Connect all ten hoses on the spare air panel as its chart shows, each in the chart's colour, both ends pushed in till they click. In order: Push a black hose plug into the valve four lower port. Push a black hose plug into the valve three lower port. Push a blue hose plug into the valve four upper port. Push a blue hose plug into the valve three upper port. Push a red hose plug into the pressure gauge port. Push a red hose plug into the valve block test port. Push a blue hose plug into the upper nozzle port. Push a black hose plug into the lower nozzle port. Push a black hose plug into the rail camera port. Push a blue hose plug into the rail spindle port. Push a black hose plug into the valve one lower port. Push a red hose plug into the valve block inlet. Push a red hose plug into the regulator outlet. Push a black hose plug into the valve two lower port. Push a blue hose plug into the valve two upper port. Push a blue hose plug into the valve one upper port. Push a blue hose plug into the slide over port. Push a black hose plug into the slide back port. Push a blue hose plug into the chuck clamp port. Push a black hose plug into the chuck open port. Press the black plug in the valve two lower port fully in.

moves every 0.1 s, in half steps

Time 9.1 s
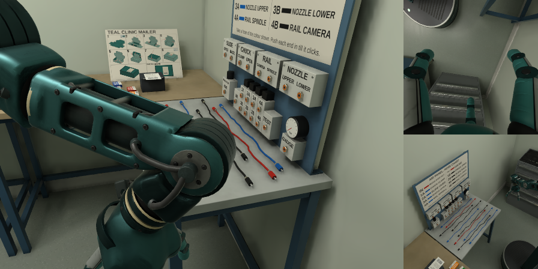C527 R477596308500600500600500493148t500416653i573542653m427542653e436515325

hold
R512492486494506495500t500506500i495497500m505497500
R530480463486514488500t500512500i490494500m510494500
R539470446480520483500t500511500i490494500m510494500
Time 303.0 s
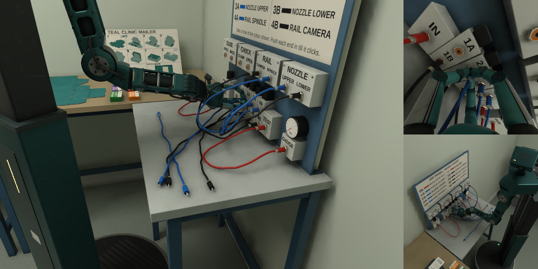C527 R534588485594521527534451420006t500489651i509505651m489506652e426547442

R529500508
hold
R526500508
R519500506
R507500502
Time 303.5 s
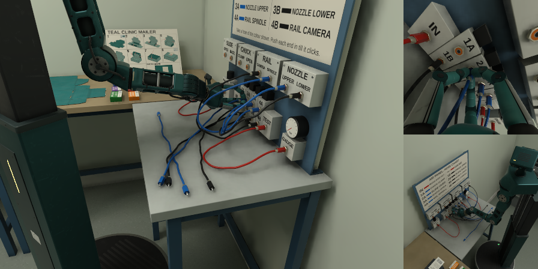C527 R534588485594521527534451420006t500488651i509505651m489506652e425547442

R500500500
R493500498
R492500499
hold
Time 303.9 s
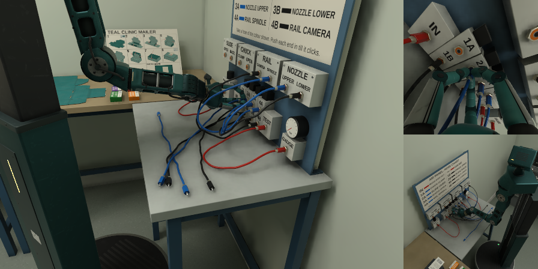C527 R534588485594521527534451420006t500488651i509505651m489506652e423547442

hold
R497500500t500517491i479488485m522487485
R498500501t500501500i499500500m501500500
Rt500499500i501500500m499500500
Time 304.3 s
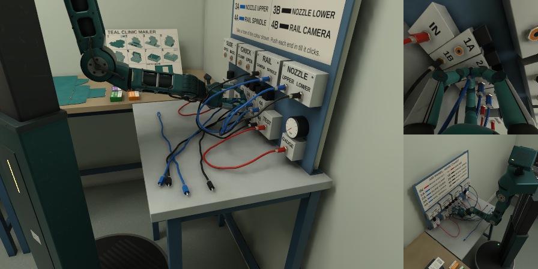C527 R533588485594521527534451420008t500487652i510506652m489507653e424547442

R500500500t500499499m499500499
Rt500499499i501500499m499500499
R497500500t500498499i501501499m499501499
R482494496t500491500i509505500m493504500
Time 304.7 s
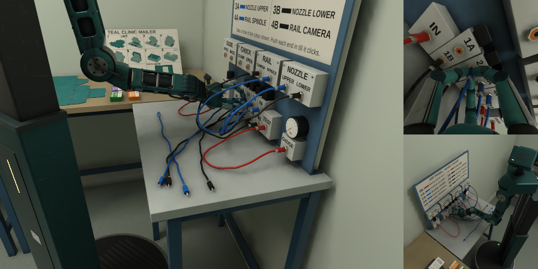C527 R533588485594521527534451420013t500485652i512507652m487508652e423547442

R462484489i510506500
R444468482500498500500t500495501i507504501
R433456480500496500500
R431452484498484501500
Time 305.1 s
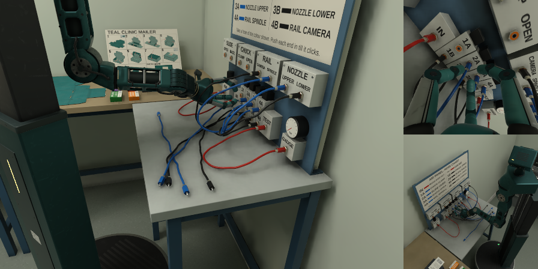C527 R523582482593522528536451421029t500477652i520512653m480511652e412547439

R432458493494470502500i499500500m501500500
R436476508492462503500t500504499i495497498m505497498
R435498524492462503500t500501500i499499500m501500500
R435516534494462505500
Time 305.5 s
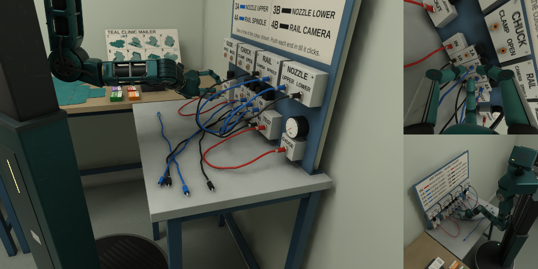C527 R508577484584526548554449434024t500479652i518510652m483510652e404546439

R436524535492462506500
R434526532492460506500
R432526529491460504500
R434528525491462504500
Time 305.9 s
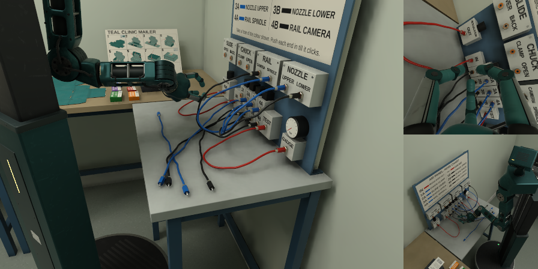C527 R494582491566532567572447454027t500478652i519511653m481511652e403546439

R434528522492462506500
R433528520492462506500
R433528520492462506500
R434530519492462506500
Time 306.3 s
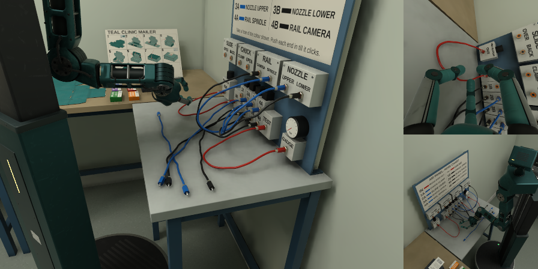C527 R479588496545539580583448479027t500478652i519511653m481511652e403546439

R437530520491462504500
R437530520491460504500
R440530520491460504500
R446528518492462506500
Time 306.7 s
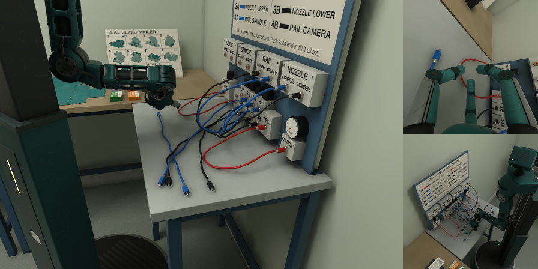C527 R465595500520545587587450506027t500478652i519511653m481511652e405547438

R450526517492462506500
R455524516491462504500
R461522514491462504500
R467520512491466504500
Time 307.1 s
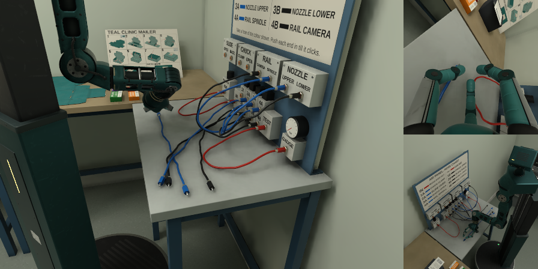C527 R454600504495551586583454532027t500478652i519511653m481511652e412547439

R472516513494472505500
R482510509497484502500
R492506503498492501500
hold
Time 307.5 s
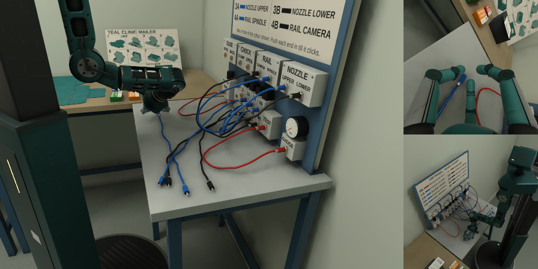C527 R450603505482553583579457544027t500478652i519511653m481511652e416547440

hold
hold
R506504501492500499500
R511510504485500496500
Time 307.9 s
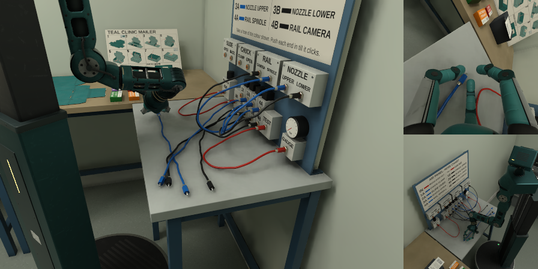C527 R450603505482555582579458545027t500478652i519511653m481511652e416547441

R514514505481498494500
R514516505482498496500
R510520503489498498500
R503524500t500503500i497498500m502499500
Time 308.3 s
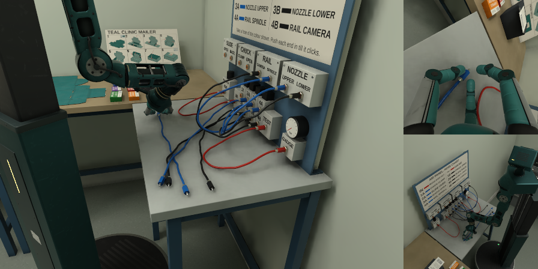C527 R453607506482564575577462551027t500478652i519511653m481511652e420547442

R500518500t500505500i495497500m504498500
R500510500t500505500m504498500
R500506500t500504500i496498500m504497500
R500506500t500506497i491495496m509495496
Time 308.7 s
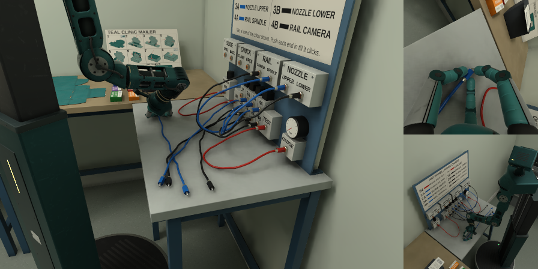C527 R453610506482564575577462551016t500484652i514508653m485509653e421547443

R500506500t500512494i484491490m516491491
R500506500i486492491
R499506498i492496495
R499508498t500513494i492496496m517490490
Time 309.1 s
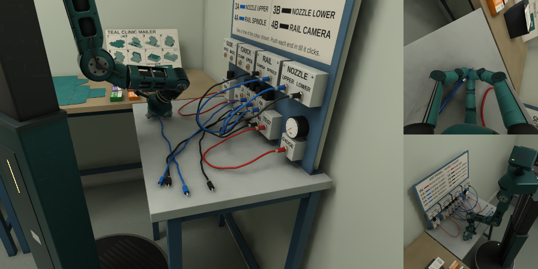C527 R453610506482564575577461551004t500486651i503502646m488507651e421547443

R499510498t500523486i482489485m528484478
R499512498t500529480i474485476m535479468
Rt500529480i474485475
hold
Rm534480468
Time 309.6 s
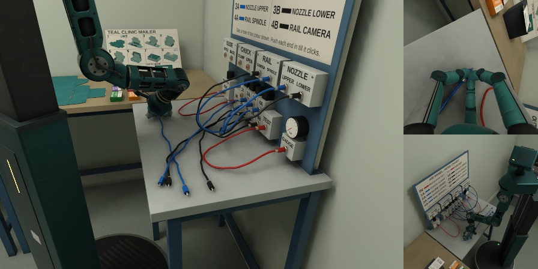C527 R453610506482563576577461551000t500489650i502501645m489506650e421547443

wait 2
R499510498
R499506498
R500496500
R502484499497504500500
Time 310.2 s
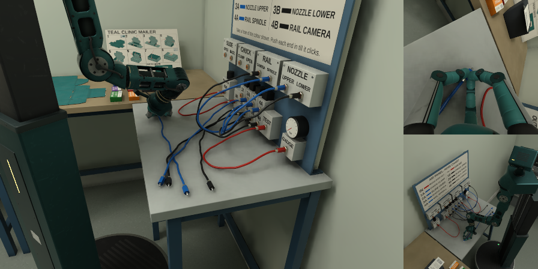C527 R453610506482564575577461551000t500489650i501500645m489506650e421547443

R506470498498516501500
R511462494500528500500t500522486i482490484m529483475
R517458492500536500500t500518489i486492489m525486481
R524454492500538500500
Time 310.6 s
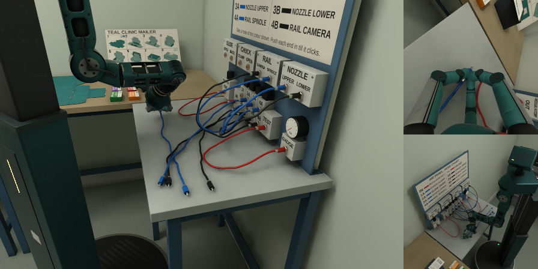C527 R456603505495565576585462538000t500489650i500500645m490506651e415547440

R533452490501538502500
R542452489501538502500
R546452488502538499500
R548452487502536499500
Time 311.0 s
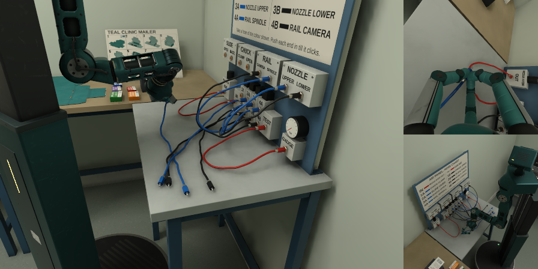C527 R464592503516565574592462513000t500489650i500500645m490506651e410547438

R550454487500536500500
R555456486500538500500
R560458490499538498500
R564464489499538498500
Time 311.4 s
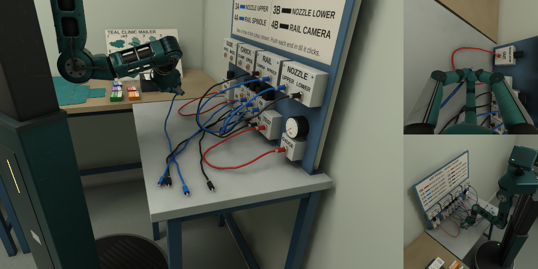C527 R476583500536565567592462488000t500489650i500500645m490506651e410547438

R568470491499538498500
R571478494499538498500
R569484496499538498500
R570490497499538498500
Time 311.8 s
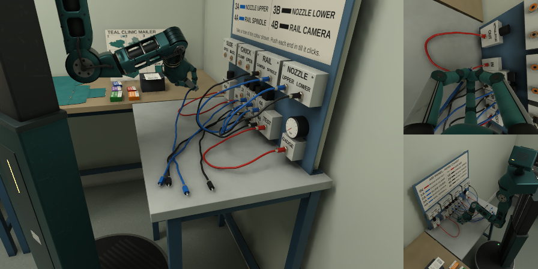C527 R491578498553565554585461464000t500489650i500500645m490506651e415547440

R570498497500538500500t500520488i484491487m527484478
R569502498500536500500t500518489i486492488m525485480
R566508498500536500500t500521487i483490485m529483476
R563510500500538500500t500524484i480488481m532482471
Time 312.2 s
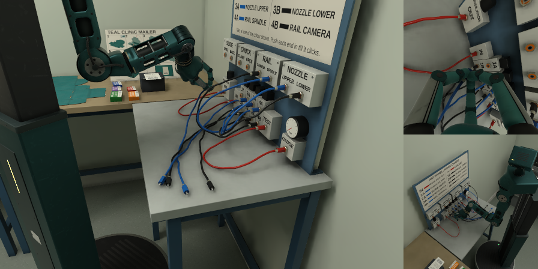C527 R506578497565566538572461443000t500489650i500500645m490506651e421547442

R557514500502538499500t500527481i477487477m534480467
R552516499502536499500
R549518498500532500500
R547518500500524500500
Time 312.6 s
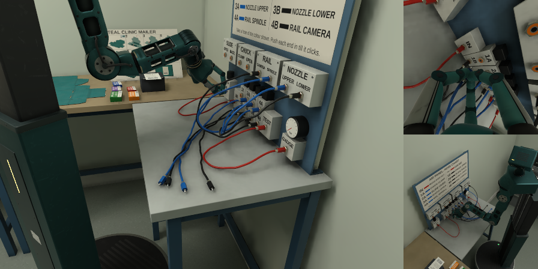C527 R518582496573566520555462426000t500489650i500500645m490506651e426546445

R544520502500514500500
R538520501t500525483i479488480m532482471
R523512500t500522486i482490484m529483475
R508504501t500518489i486492488m525486480
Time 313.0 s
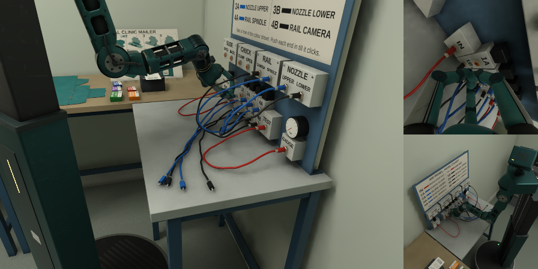C527 R526585496574566516550462423000t500489650i500500645m490506651e432545447

hold
Rt500519489
hold
hold
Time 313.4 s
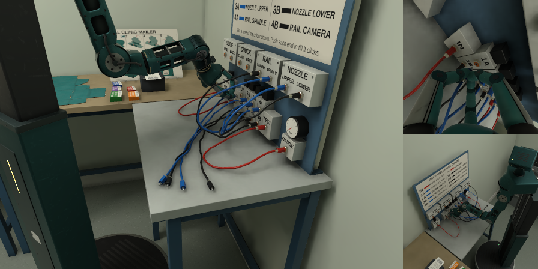C527 R526585497574566516551462423000t500489650i500500645m490506651e432545447

R510498503501508504500
R518494504499514508500
R519494506
R514498505
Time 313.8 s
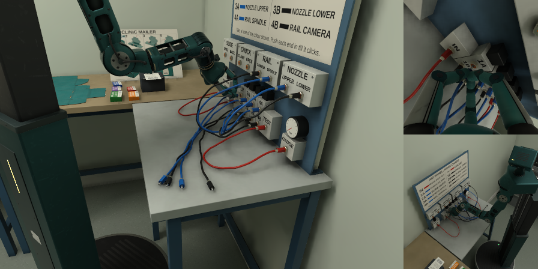C527 R529584497572568511547463420000t500489650i500500645m490506651e435544449

R512500503
R511498502
R515498504t500521487i484491486m527484478
R519498506t500524484i481489482m531482473
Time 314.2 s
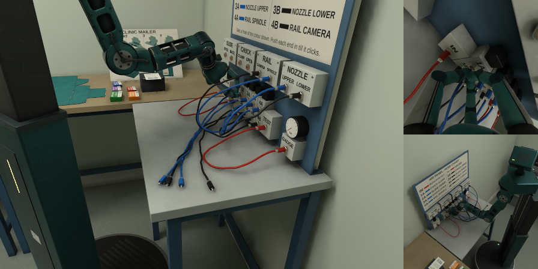C527 R530585497572569511547463420000t500489650i500500645m490506651e437544450

R518498507t500527482i478487479m534481470
Rt500528480i477487476m535480467
Rt500528481i477487477
hold
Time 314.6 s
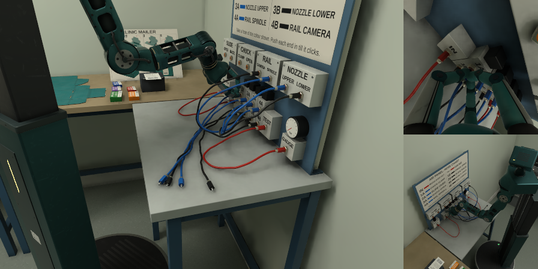C527 R531584497572569511547463420000t500489650i500500645m490506651e438544450

Rt500527481
R511500504t500520488i485492487m527485478
R507500502t500503498i503502501m508495494
Rt500491502i517510507m494504501
Rt500489503i518510508m492505502
R503502500t500489503i515508506m491505502
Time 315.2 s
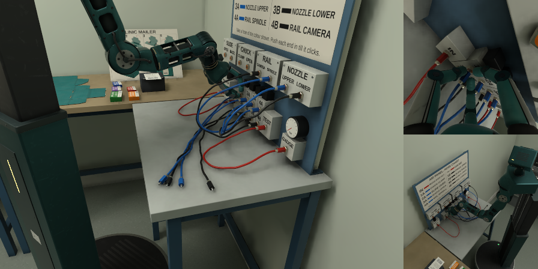C527 R532584498572568511547463420018t500480652i512507651m484509652e438544450

R496502498500500497500t500496501m495503501
R496504498502498486500i506504502m499501500
R494508499506494475500t500501500i506503502
R493510498509492468500t500501500
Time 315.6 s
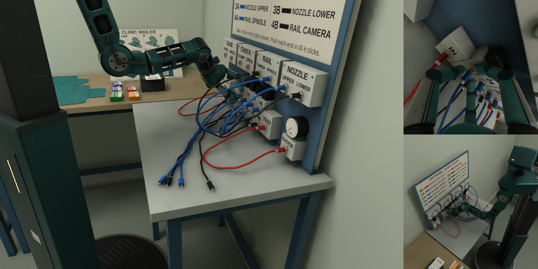C527 R531585498579559515545460420027t500478653i518511653m481511652e434545448

R493510498508494467500
R493510498508494467500i501500500
R492510499508492467500i499499499
R493510498508492467500
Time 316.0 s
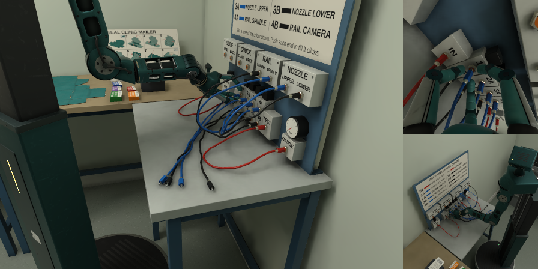C527 R529587498590538522538454420027t500479653i519511653m481511652e425547445

R493510498508494467500
R494510499509494466500
R493510498506494468500
R498506497503496480500
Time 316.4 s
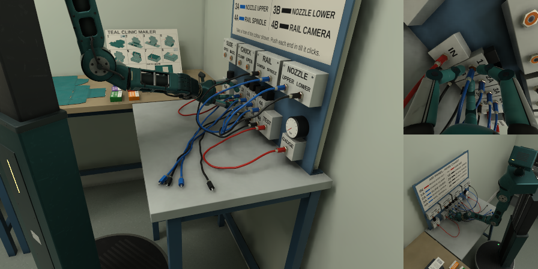C527 R528588497595516526531450419026t500479653i519511652m481511652e422547443

R499502498501498492500
hold
Rt500503500i498499500m502499500
Rt500505500i496498500m504498500
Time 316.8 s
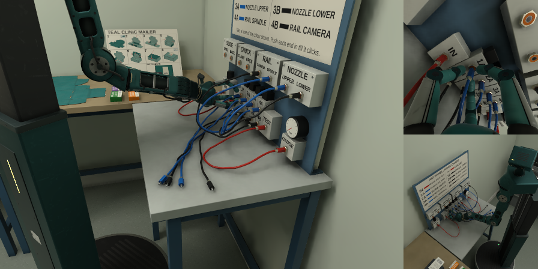C527 R528588497595514527530450419024t500480653i518510652m482510652e422547443

Rt500505500
Rt500505500i496498500m504498500
Rt500505500i496498500m504498500
Rt500505500i496498500m504498500
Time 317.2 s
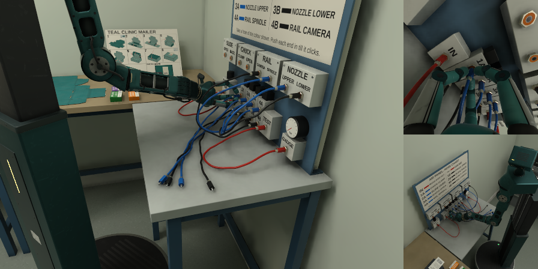C527 R528588497595514527530450419013t500486653i514508652m486508653e422547443

Ri496498500m500500499
Rt500500499i496498500m500500499
Ri496498500
Rt500502499i499500500
Rt500515493i485491490m516491491
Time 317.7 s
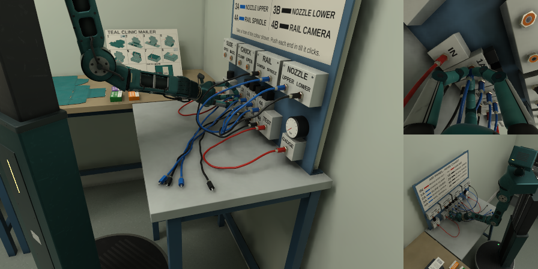C527 R528588497595514527530450419011t500487652i510506653m485509652e422547443

Rt500524487i474485479m527484481
Rt500524485i472484477m529483479
Rt500524485i472484477m529483478
Rt500524484i472484476m529483477
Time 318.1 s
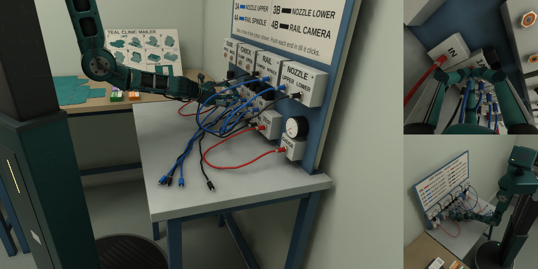C527 R529588497595514527530450419007t500490652i509505651m487507651e422547443

Rt500525484i471483476m530483477
Rt500525483i470483475m530482476
R500500500500500503500t500526482i469482473m531482474
R501498504497506510500t500527482m532482474
R505494506495512516500i468482472m533481473
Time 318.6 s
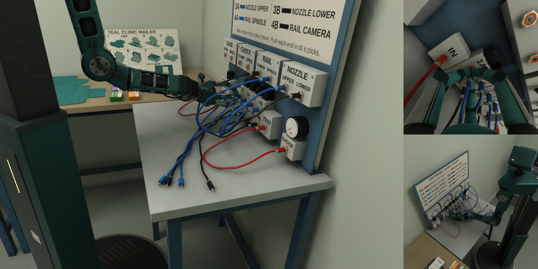C527 R529588497595517526531450419006t500490652i509505651m487507651e422547443

R510494507497512512500t500529480i467481469m534480470
R518498507t500530478i465480466m536479468
R525500506t500531477i464479465m537479466
R530498507500500500500
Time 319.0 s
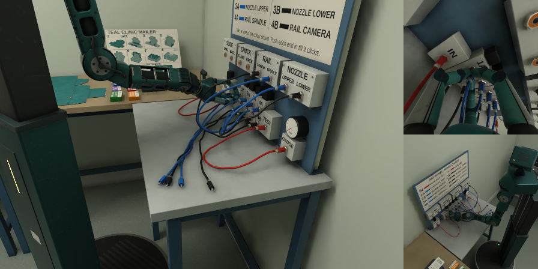C527 R529588498595522520529451418006t500490651i508505651m488507651e423547444

R534498509i465480466m536479467
R537500510
R532500509
hold
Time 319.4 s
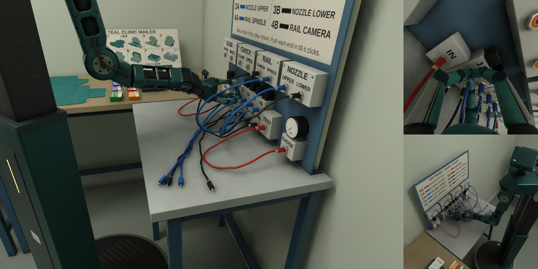C527 R530588498595523521529451418006t500490651i508505650m488507651e425547445

hold
hold
R519498506
R508498501
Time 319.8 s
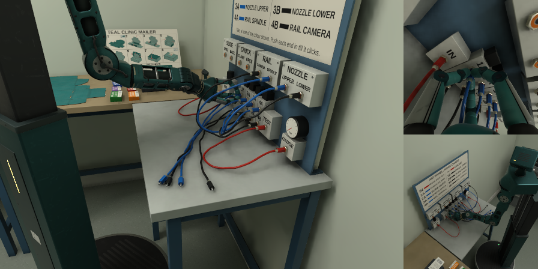C527 R530588498595523520529451418006t500490651i508505650m488507651e425547445

R502500499
R496500498
R493498498
hold
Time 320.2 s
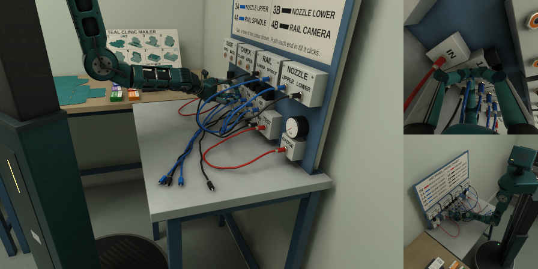C527 R530587498595522520529451418006t500490651i508505651m488507651e423547444

hold
R497500500t500524484i471483476m529483477
R500500500t500509496i489494494m511494494
R500500500t500499500i500500501m500500501
Rt500499500i501500500m499500500
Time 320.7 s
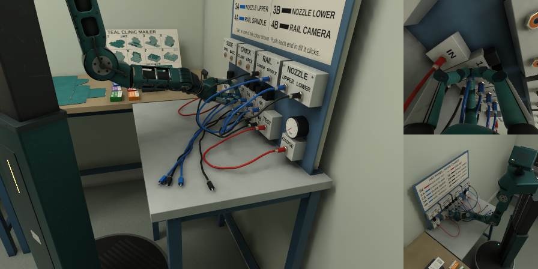C527 R530587498595522521529451418009t500489652i509505652m486508652e423547444

Rt500499499i501501499m499500499
R500500500t500499499i501501499m499501499
R485494496t500494500i505503500m496503500
R463486490t500490500i509505500m492504500
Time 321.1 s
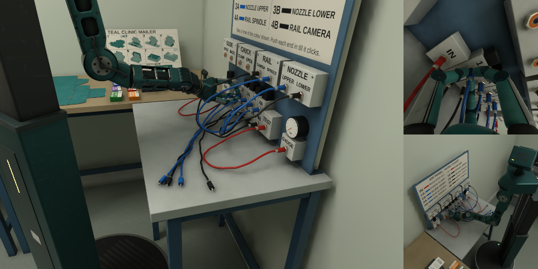C527 R529587498595522520529451418015t500485652i512507651m484509651e422547443

R444470485t500492501i508504501m494504501
R434460482498502501500m498501501
R440456483500514503500m501499501
R450458483499528506500
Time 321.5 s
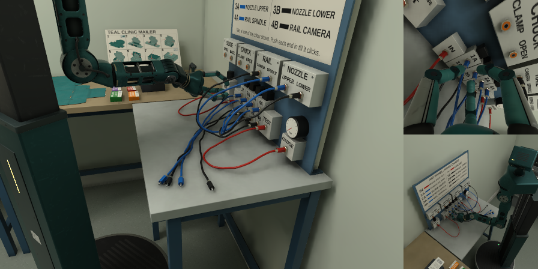C527 R517580494596524517527451417029t500477652i519511652m479512652e410547437

R458460481500536507500
R461466474502538509500
R462470466502538509500
R464472459502538509500
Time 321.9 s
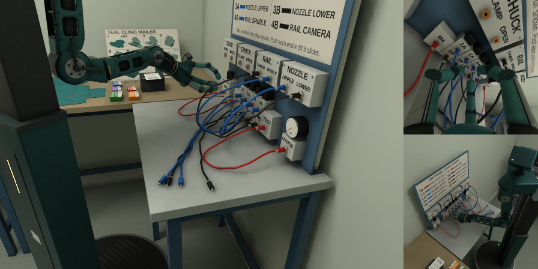C527 R508573489595530493508452413029t500477653i519511652m480511653e407546432

R464474455502538509500
R466478451502538509500
R468482447500538510500
R469488446500538510500
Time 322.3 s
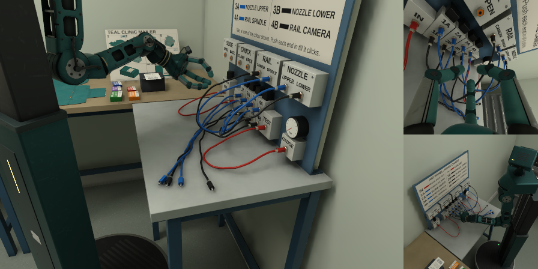C527 R500568478588536469488453413029t500477653i519511652m480511653e407546429

R471494442500538510500
R476498438500538510500
R481502434500538510500
R483508430500538510500
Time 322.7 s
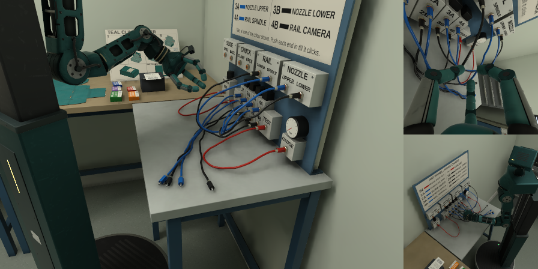C527 R495568464573542447469451418029t500477653i519511652m480511653e407546429

R484514429500538510500
R486518425503538510500
R487524422504536509500
R484530419504536509500
